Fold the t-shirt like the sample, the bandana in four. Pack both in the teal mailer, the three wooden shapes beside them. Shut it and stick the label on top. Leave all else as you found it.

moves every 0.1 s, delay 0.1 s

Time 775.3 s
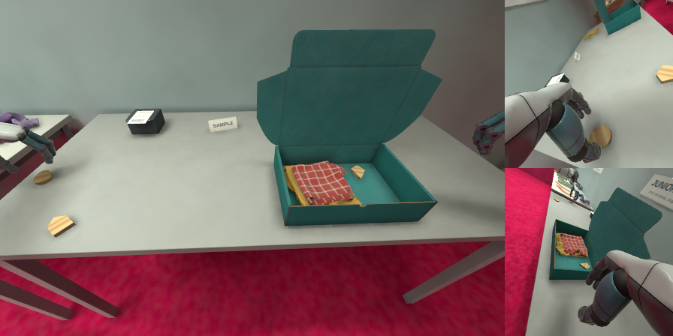C542 R649570342500600500414500551050t521523653i530593655m506593654e674532221 L321604369500600501418501443067t521486653i530398655m506398654e341549256 E495542

hold
hold
hold
L499503500500501500500
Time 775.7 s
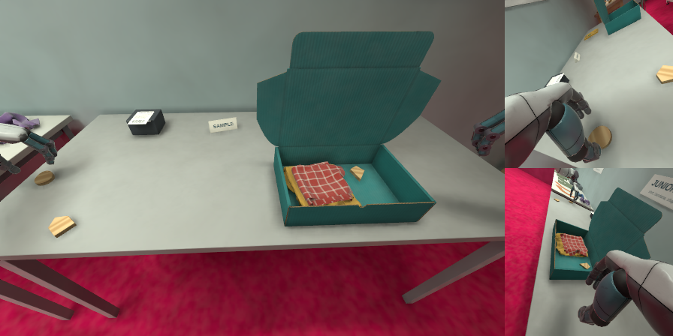C542 R649571342500600500414500551050t521523653i530593655m506593654e674532221 L321605369500600501418501443067t521486653i530398655m506398654e341549257 E495542

L498506499
L498511499500501499500
L498513499500502499500
L499515499500502499500
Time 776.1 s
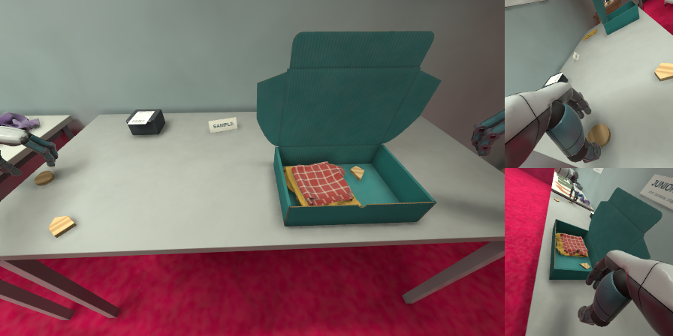C542 R649571342500600500414500551050t521523653i530593655m506593654e674532221 L321607369501600501417501445067t521486653i530398655m506398654e342550257 E495542

L500515499500502499500
L500515500
L500514500
L500511500
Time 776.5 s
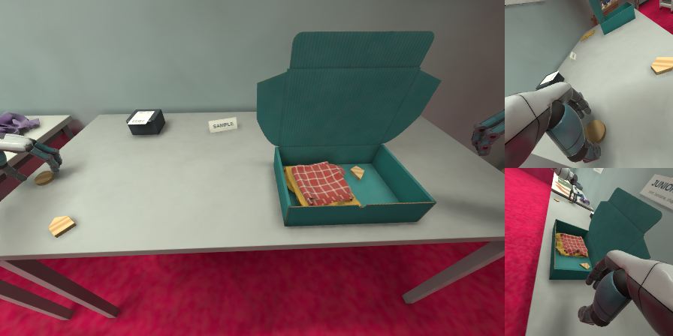C542 R649571342500600500414500551050t521523653i530593655m506593654e674532221 L321614368502600501415502447067t521486653i530398655m506398654e343553259 E495542

L500507500
L500504500
hold
hold
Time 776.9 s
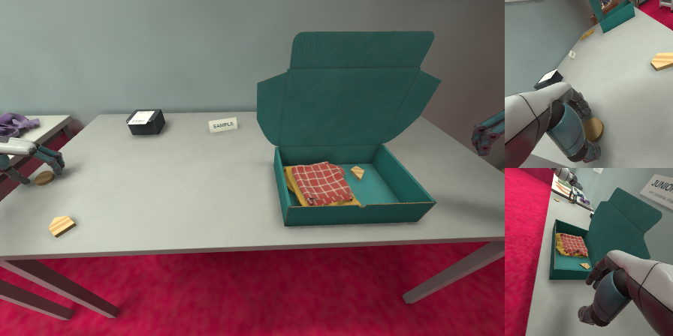C542 R649571342500600500414500551050t521523653i530593655m506593654e674532221 L321616369502600501415502447067t521486653i530398655m506398654e344554259 E495542

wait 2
L500501500
hold
L500502500
hold
L500502500
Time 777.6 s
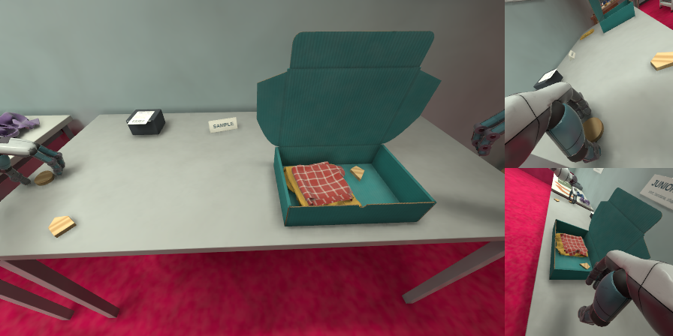C542 R649571342500600500414500551050t521523653i530593655m506593654e674532221 L321617368502600501415502447067t521486653i530398655m506398654e344554260 E495542

L500502500
L500502500
hold
L500502500
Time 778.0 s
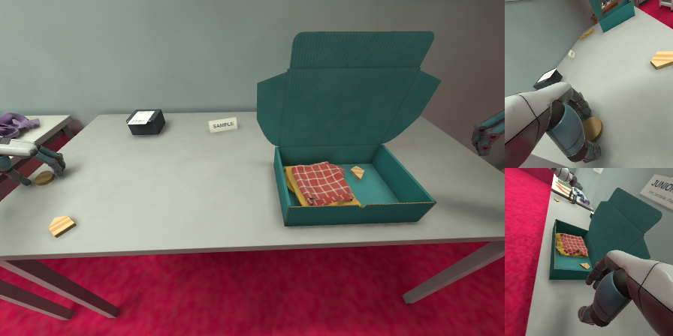C542 R649571342500600500414500551050t521523653i530593655m506593654e674532222 L320618369502600501415502447067t521486653i530398655m506398654e344554260 E495542

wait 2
Lt500497500i500503500m500503500
L499501500501500500500t500496500i500502500m500501500
Lt501492500i500505500m500502500
L500502500t501490500i500505500m500502500
Li500505500m500503500
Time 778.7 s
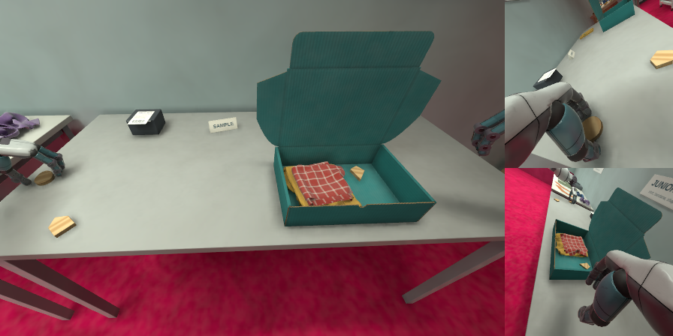C542 R649571342500600500414500551050t521523653i530593655m506593654e674532222 L320618368502600501415502447061t521482653i530402655m506400654e344554259 E495542

Lt500492500i500504500m500504500
L500501501t500493499i500504499m500504499
Lt499502500i500499500m500502500
Lt500501500i500501500m500502500
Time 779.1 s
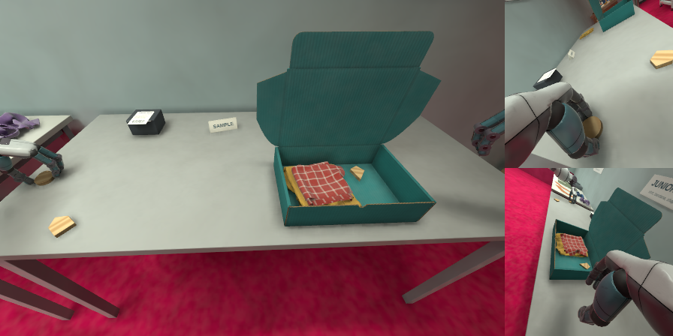C542 R649571342500600500414500551050t521523653i530593655m506593654e674532222 L320618369501600501415502447049t522475653i530407654m506405654e344554259 E495542

L501502500t500501500m500499500
Lt500496500i500504500m500501500
Lt500492500i500505500m500502500
L499501500
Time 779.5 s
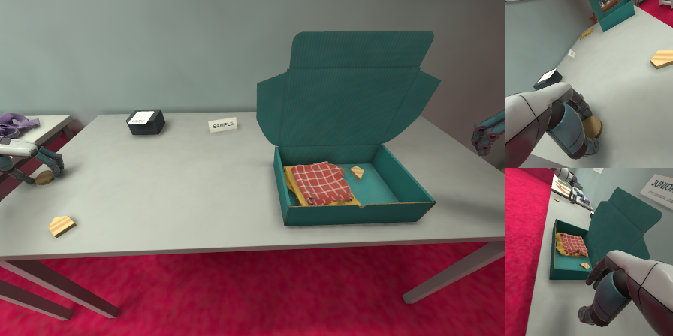C542 R649571342500600500414500551050t521523653i530593655m506593654e674532222 L320618369502600501415502447049t521476653i530408654m506405654e343555259 E495542

Lt501492499i500505499m500503500
Lt501492499i500506499m500503500
Li500507499
hold
Lt501492499
hold
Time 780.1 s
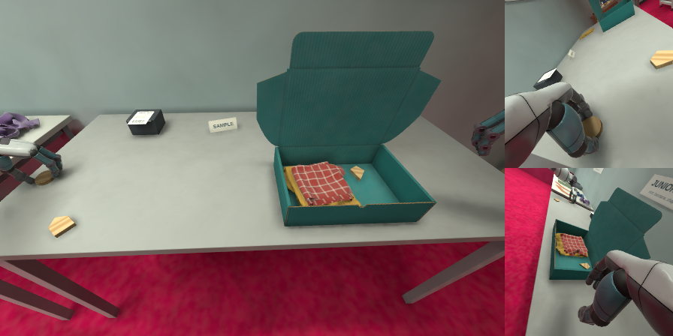C542 R649571342500600500414500551050t521523653i530593655m506593654e674532222 L320618369502600501415502447045t521474653i530409655m506408654e343554259 E495542

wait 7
L501500500
L501498500
L500494500
L499490500
L500487500
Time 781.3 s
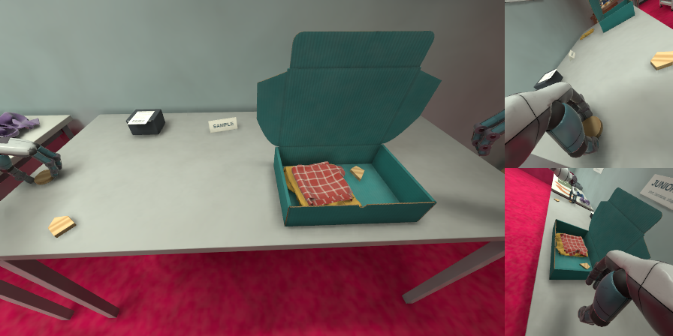C542 R649571342500600500414500551050t521523653i530593655m506593654e674532221 L320615368502600502415502447045t521474653i530409655m506408654e343554259 E495542

L502484499
L507481496
L515477492500501500500
L524471487500502501500
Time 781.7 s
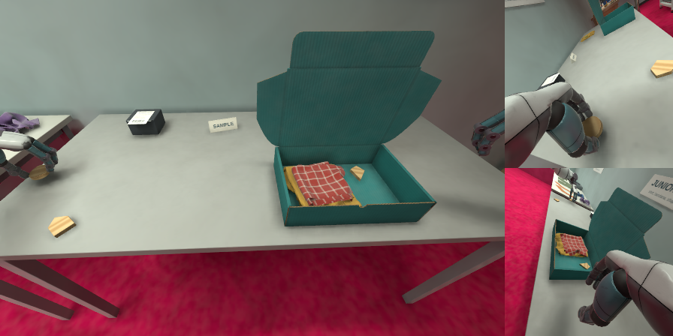C542 R649571342500600500414500551050t521523653i530593655m506593654e674532221 L323608367502600501415502447045t521474653i530409655m506408654e341551254 E495542

L532465484499502501500
L541469483499502500500e487487471
L547476485499503500500e490489474
L551484486500503499500e492494478
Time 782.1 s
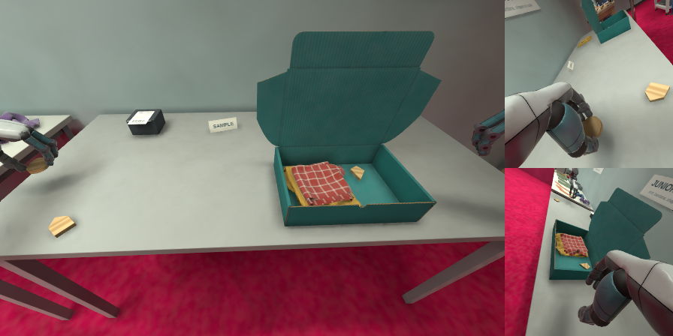C542 R649571342500600500414500551050t521523653i530593655m506593654e674532222 L339596360499600500414500450045t521474653i530409655m506408654e335546242 E495542

L549487488500503499500e494495483
L532494492e497498491
hold
hold
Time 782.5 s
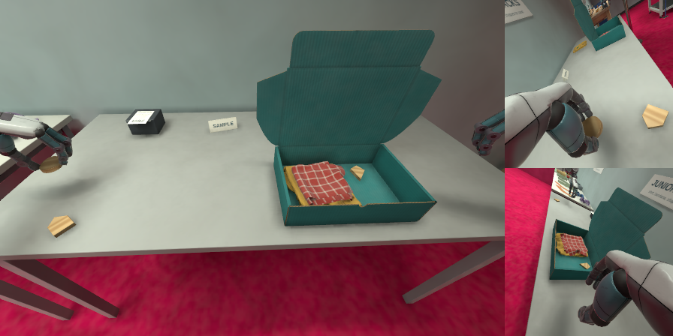C542 R649571342500600500414500551050t521523653i530593655m506593654e674532221 L352592357499600501412500452045t521474653i530409655m506408654e334545237 E495542

hold
hold
L501499500
L512497498500501499500
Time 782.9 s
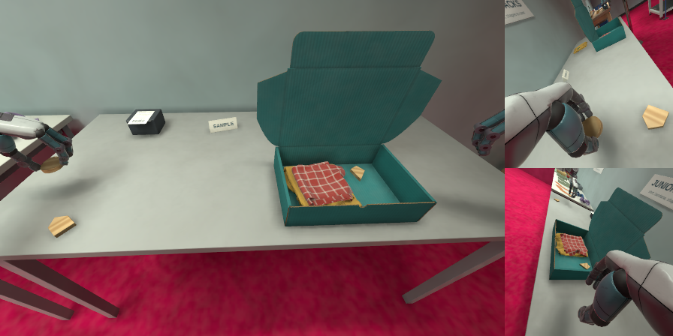C542 R649571342500600500414500551050t521523653i530593655m506593654e674532221 L352592357500600500412500452045t521474653i530409655m506408654e334545237 E495542

L532494494500502499500
L548492491500502500500
L554491490500503501500
L555491491500503500500e499495498
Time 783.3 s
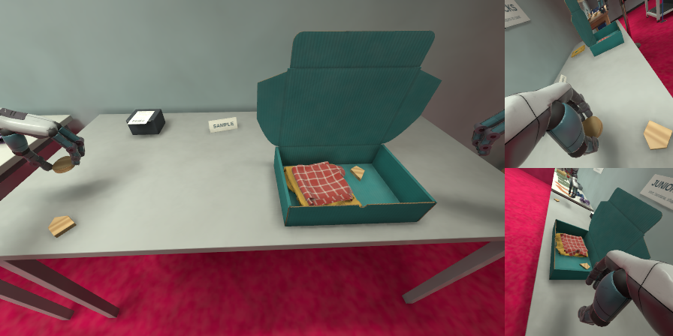C542 R649571342500600500414500551050t521523653i530593655m506593654e674532222 L369589354500600501411500455045t521474653i530409655m506408654e333545236 E495542

L555493492500503499500
L554493493500502499500
L555494493500502499500
L555494494500503499500
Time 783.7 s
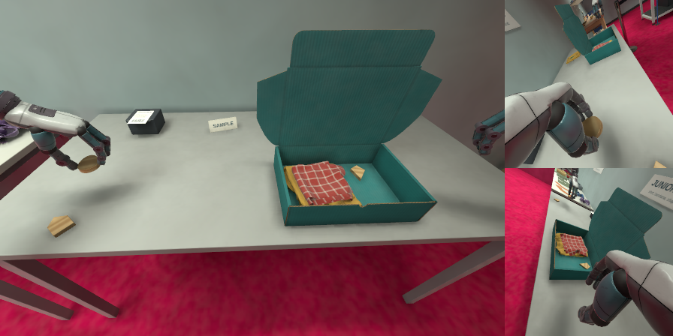C542 R649570342500600500414500551050t521523653i530593655m506593654e674532221 L392586351500600500409500458045t521474653i530409655m506408654e334544237 E495542

L555495494500503499500
L555496495500502499500e506498518
L555497495500502499500
L555496496500503499500
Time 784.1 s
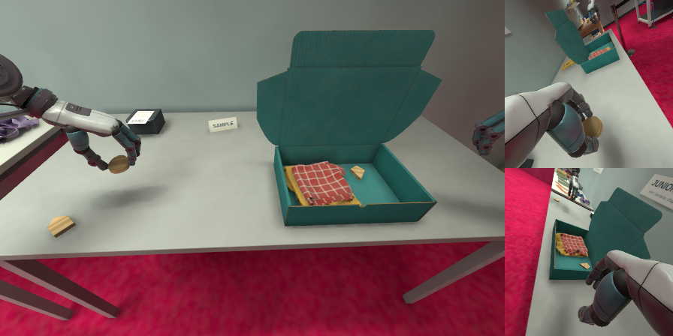C542 R649571342500600500414500551050t521523653i530593655m506593654e674532221 L415584349500600500408500461045t521474653i530409655m506408654e336544244 E495542

L555498497500503499500
L555497498500503500500
L555498498e513500529
L555498499500502499500e516499532
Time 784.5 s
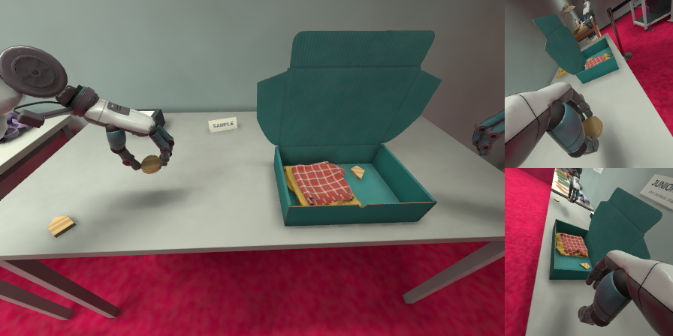C542 R649571342500600500414500551050t521523653i530593655m506593654e674532221 L438584347500600500407500464045t521474653i530409655m506408654e341546256 E495542

L555499500501503499500e518500533
L555500501e520503534
L555499502501502499500e523501536
L555500501500502500500e525500537
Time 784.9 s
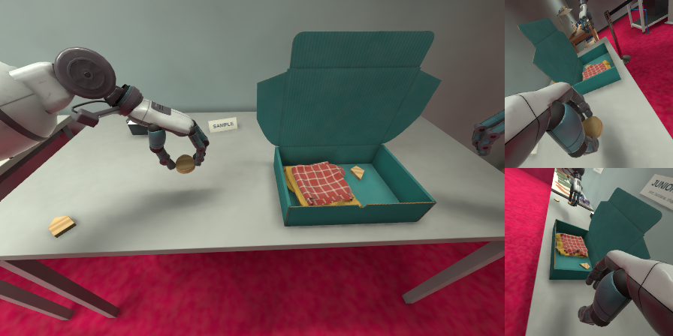C542 R649571342500600500414500551050t521523653i530593655m506593654e674532221 L461583348500600500405500467045t521474653i530409655m506408654e350546271 E495542

L555500501501502500500e528500537
L555499502501502499500e530501536
L555500502501502499500e531501535
L555500503501502500500e533499535
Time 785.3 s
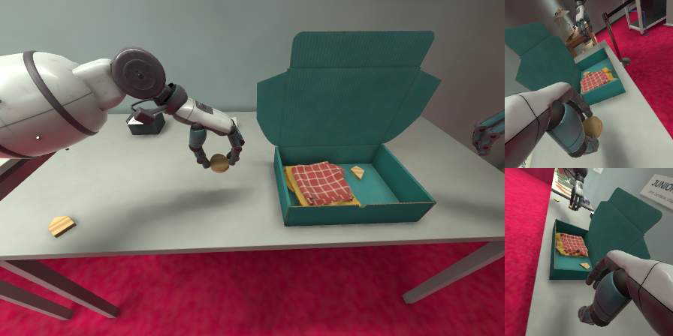C542 R649571342500600500414500551050t521523653i530593655m506593654e674532222 L483583349500600501405500470045t521474653i530409655m506408654e362546286 E495542

L555500503501502500500
L555500503501502499500
L555501503501502499500e539500531
L555501502501502500500e541497530
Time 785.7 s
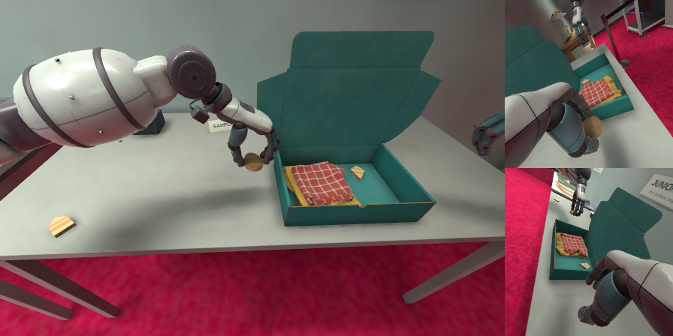C542 R649571342500600500414500551050t521523653i530593655m506593654e674532221 L506584350500600501404500473045t521474653i530409655m506408654e378546300 E495542

L555500503502502500500e542496528
L555500503e544498526
L555500503501502500500e547498525
L555501502501502500500e546499522
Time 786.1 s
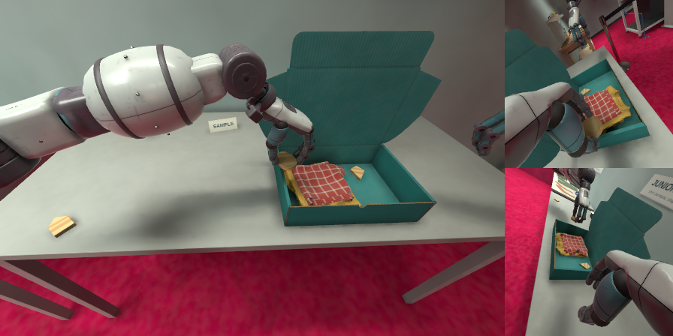C542 R649571342500600500414500551050t521523653i530593655m506593654e674532222 L529584351499600502403500475045t521474653i530409655m506408654e397545312 E495542

L555501502501502499500e548498520
L555501502501502499500e549497518
L555501502502502499500
L555502502502502499500
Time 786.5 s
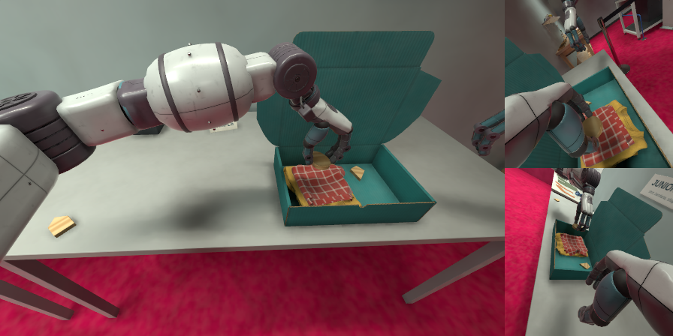C542 R649571342500600500414500551050t521523653i530593655m506593654e674532221 L552584352499600503402500478045t521474653i530409655m506408654e417543320 E495542

L555502501502503499500
L555504500502504499500e549501508
L554506500502504499500e550499506
L554508500502503499500e550500504
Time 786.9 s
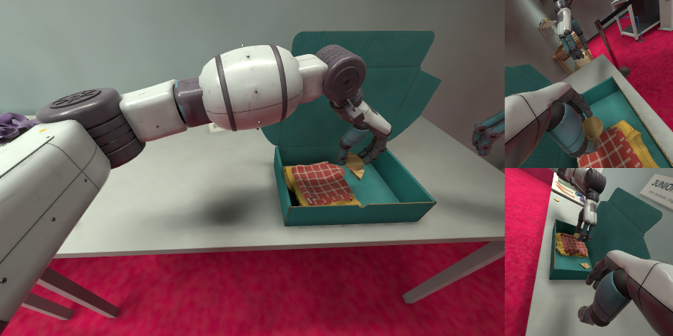C542 R649571342500600500414500551050t521523653i530593655m506593654e674532221 L575586352500600505401501483045t521474653i530409655m506408654e439544323 E495542

L554511500502503498500e548495502
L546520501502504498500e540494500
L532533506503503499500e528506498
L517540508502502499500e517519498
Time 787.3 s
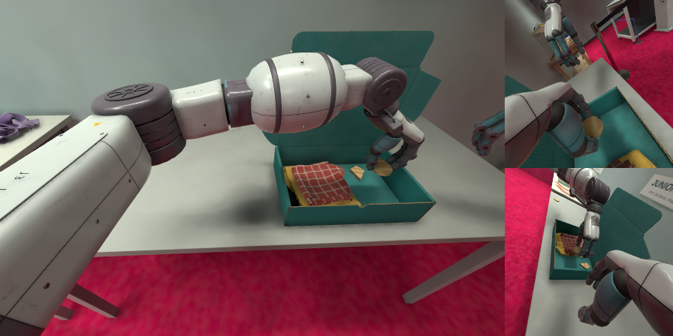C542 R649571342500600500414500551050t521523653i530593655m506593654e673532222 L593592352501600506401502488045t521474653i530409655m506408654e453542324 E495542

L506535509e507521498
L500521508e501513499
L499509503
L499502500
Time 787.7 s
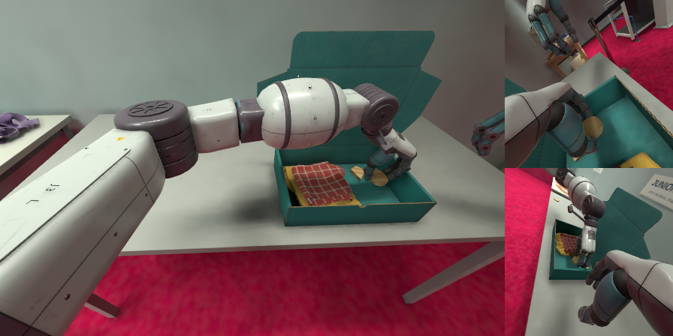C542 R649571342500600500414500551050t521523653i530593655m506593654e674532221 L596604355502600507401503489045t521474653i530409655m506408654e459549323 E495542

hold
hold
L499503500
L498506499499501500500
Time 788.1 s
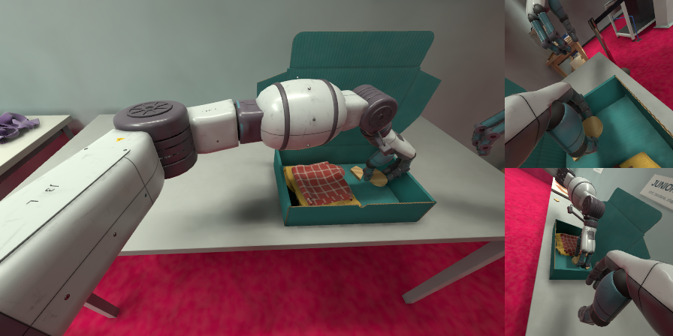C542 R649571342500600500414500551050t521523653i530593655m506593654e674532221 L596604355502600508401503489045t521474653i530409655m506408654e458549323 E495542

L497509498498501500500t502491499i499507499
L496510498498502500500
L496512499498502500500
L497512499498502500500
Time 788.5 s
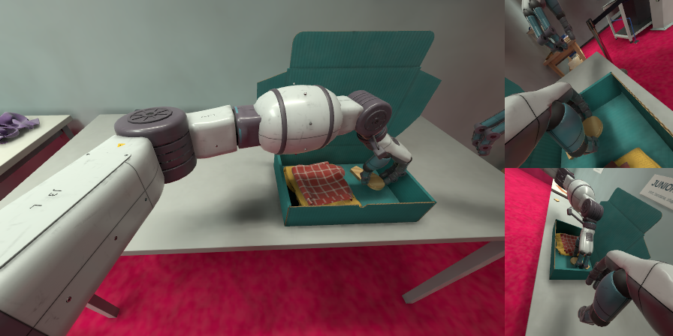C542 R649571342500600500414500551050t521523653i530593655m506593654e674532221 L594609354502600505400503491045t522474653i530408655m506408654e457553323 E495542

L499513499
L500513500
L500510500
L500506500
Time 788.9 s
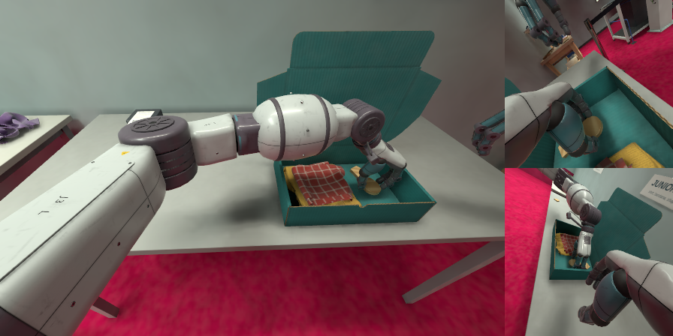C542 R649571342500600500414500551050t521523653i530593655m506593654e674532221 L594614354502600504400503492045t522474653i530408655m506408654e458556322 E495542

L500503500
hold
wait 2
L500501500
L500502500
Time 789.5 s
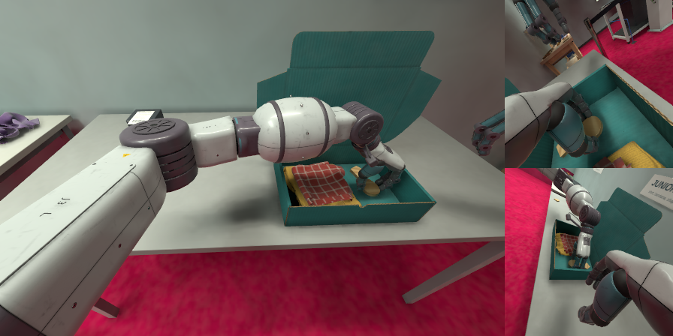C542 R649571342500600500414500551050t521523653i530593655m506593654e674532221 L594614354502600504400503492045t522474653i530408655m506408654e458557322 E495542

L500503500
L500504500t500492498e500499500
L500504500
L500503500
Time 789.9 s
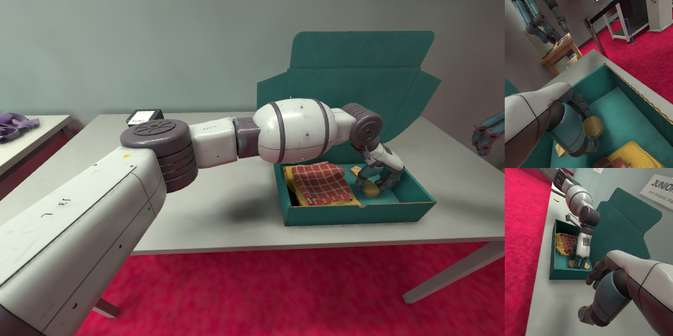C542 R649571342500600500414500551050t521523653i530593655m506593654e674532221 L594616354502600504400503492045t522474653i530408655m506408654e458557322 E495542

L500504500
L500504500
L500500500
hold
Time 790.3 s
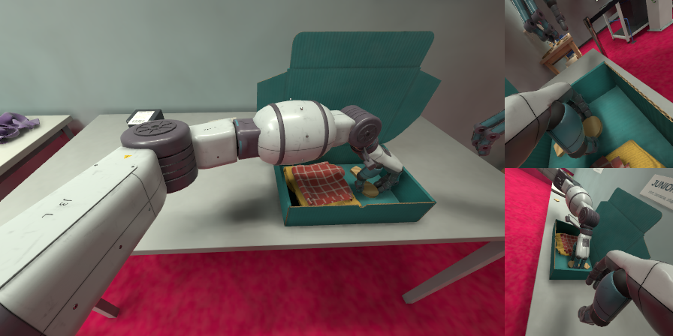C542 R649571342500600500414500551050t521523653i530593655m506593654e674532222 L594617354502600504400503492045t521474653i530408655m506408654e458558322 E495542

hold
hold
hold
hold
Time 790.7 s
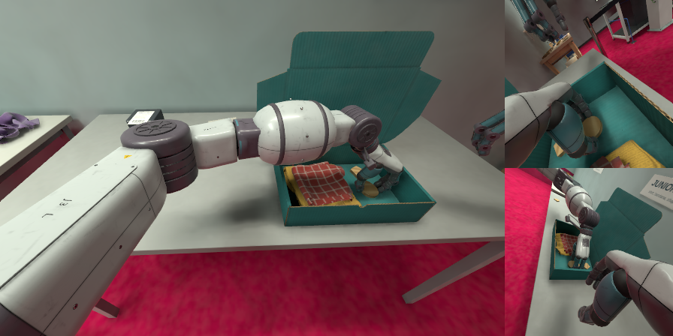C542 R649571342500600500414500551050t521523653i530593655m506593654e674532221 L594617354502600504400503492045t521474653i530408655m506408654e458558322 E495542

Lt501493499i500506499
Lt500497500i500503500m500501500
Lt500501500i500499500m500499500
hold
Lt500501500i500499500m500499500
Lt500501500i500499500m500499500
Lt500502500i500498500m500497500
Lt500504500i500496500m500496500
Lt500505500i500497500m500497500
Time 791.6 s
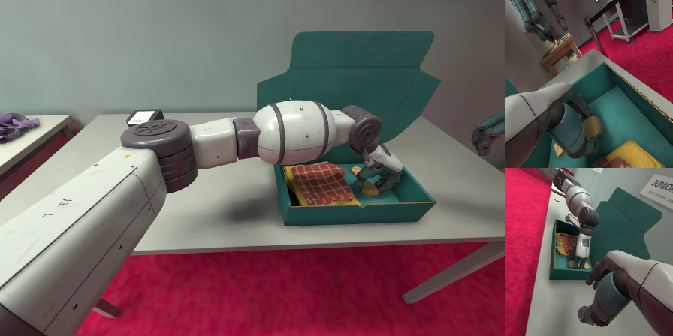C542 R649571342500600500414500551050t521523653i530593655m506593654e674532221 L594617354502600504400503492050t521476653i530405655m506406655e458558322 E495542

Lm500499500
hold
L500497500
L500493500t501501500
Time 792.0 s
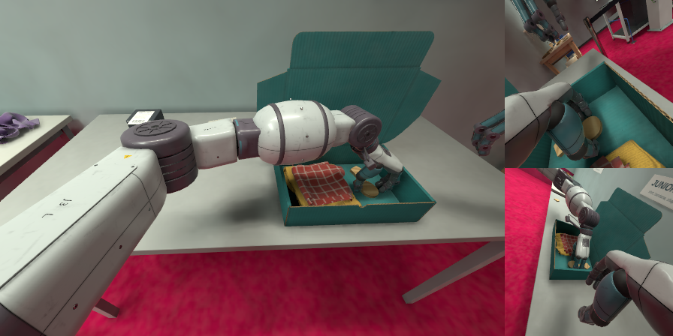C542 R649571342500600500414500551050t521523653i530593655m506593654e674532221 L594617354502600504400503492056t520480653i530403655m506404655e458558322 E495542

L500486500
L499479500t501500500
L498473499i500501500
L498470499e498481503
